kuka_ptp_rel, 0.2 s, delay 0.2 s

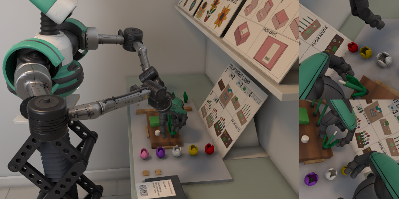R joints 75 68 -77 111 89 -53 -12, 472 -188 155, 0 0 -100, 61 79 0, 47, tips 15 16 125, 24 77 125, 6 78 126, -10 40 66, -21 39 59. L joints 88 26 -102 104 45 -61 71, 487 -38 104, 3 0 -100, -93 37 -3, 38, tips 16 -19 124, 23 -73 125, 7 -71 125, -10 -42 57, -22 -41 52. Torso joints 317. Base. Camera 456 -1187 723, -5 91 -40, 100 4 -2

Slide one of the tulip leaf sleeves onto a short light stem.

R: PTP_REL {A1 0.00, A2 0.04, A3 0.00, A4 0.05, A5 -0.01, A6 0.01, A7 0.01}
R: GRIP(47.2)
L: GRIP(44.3)
L: SET_thumb({thumb_x -0.1, thumb_y 1.9, thumb_z 0.2})
L: SET_index({index_x 0.1, index_y -3.2, index_z 0.1})
L: SET_middle({middle_x 0.0, middle_y -2.2, middle_z 0.1})
